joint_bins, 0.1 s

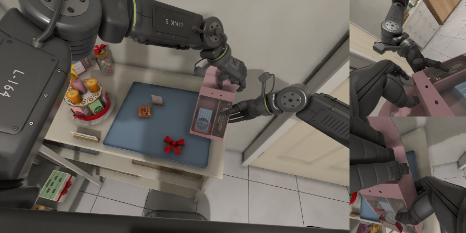R joints 43 62 -59 111 91 -51 91, 457 -139 163, -21 91 -35, 61 -16 -78, 42, tips 13 11 105, 18 66 105, 3 66 105, -10 66 102, -23 61 91. L joints 107 -1 -123 72 -26 35 110, 514 -154 227, 15 -9 -98, 25 97 -5, 27, tips 12 -12 105, 12 -67 105, 5 -37 62, -8 -33 56, -18 -33 50. Torso joints 772. Base. Head 3 56. Camera 125 2 630, 55 3 -83, 6 -100 0

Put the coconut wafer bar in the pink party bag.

128 128 128 128 128 128 128 87 128 128 128 128 128 128 128 128 128 128 128 128 128 128 128 129 128 128 128 128 129 129 85 128 128 128 128 128 128 128 128 128 128 128 128 128 128 128 128 128 128 128 128 128
